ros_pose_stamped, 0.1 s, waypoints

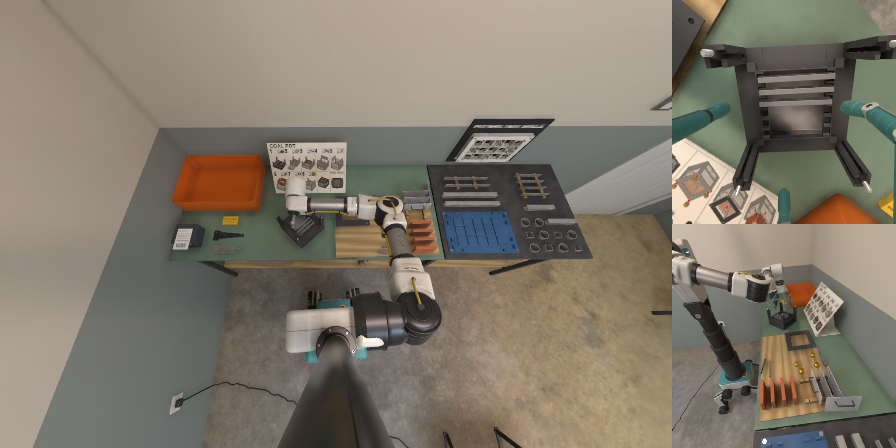R 545 147 929, 11 9 -99, -15 99 7, 139, tips 0 -76 199, 68 40 199, -63 37 199. Base. Camera 37 -6 1975, 39 -2 -92, -7 -100 0
pose: {position: {x: 0.5452, y: 0.1469, z: 0.9294}, orientation: {x: -0.071, y: 0.995, z: 0.039, w: 0.058}}
gripper: {position: 0.1393}
thumb: {thumb_x: 0.0000, thumb_y: -0.0758, thumb_z: 0.1995}
index: {index_x: 0.0682, index_y: 0.0400, index_z: 0.1994}
middle: {middle_x: -0.0634, middle_y: 0.0368, middle_z: 0.1994}
base: {forward: 0.0000, left: 0.0000, turn_left: 0.000}

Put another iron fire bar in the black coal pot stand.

pose: {position: {x: 0.5492, y: 0.1073, z: 0.9535}, orientation: {x: -0.029, y: 0.998, z: 0.036, w: 0.053}}
gripper: {position: 0.1382}
thumb: {thumb_x: 0.0000, thumb_y: -0.0746, thumb_z: 0.1995}
index: {index_x: 0.0660, index_y: 0.0383, index_z: 0.1994}
middle: {middle_x: -0.0648, middle_y: 0.0377, middle_z: 0.1991}
base: {forward: 0.0000, left: -0.0005, turn_left: 0.000}
